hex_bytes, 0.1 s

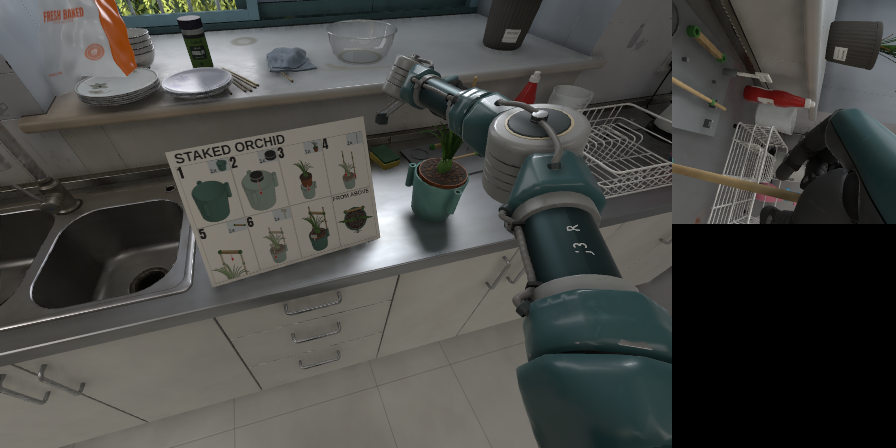R 305 345 682, 80 59 -15, 22 -4 97, 14, tips 14 27 125, 15 66 126, 6 45 73, -10 41 66, -21 39 59. Base. Head -15 46. Camera 579, 0 72 69, 100 0 0

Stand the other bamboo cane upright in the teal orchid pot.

8017FE7E9800800800DD48008008008008008008017F1805800800800800800800800800800800800
